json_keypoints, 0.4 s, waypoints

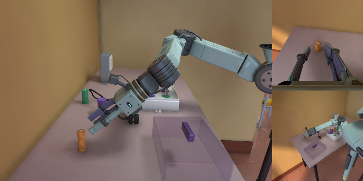R 745 378 92, 69 32 -64, 42 -91 0, 46. Base. Camera 475 840 395, 29 -89 -35, -95 -32 3
{"arm": {"points": [661.7, 338.9, 169.1, 731.2, 407.4, 91.9, 758.9, 348.0, 92.1]}, "base": [0.0, 0.0, 0.000]}

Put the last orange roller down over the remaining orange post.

{"arm": {"points": [697.7, 355.5, 135.9, 767.1, 424.0, 58.8, 794.9, 364.7, 58.8]}, "base": [0.0, -0.2, 0.000]}
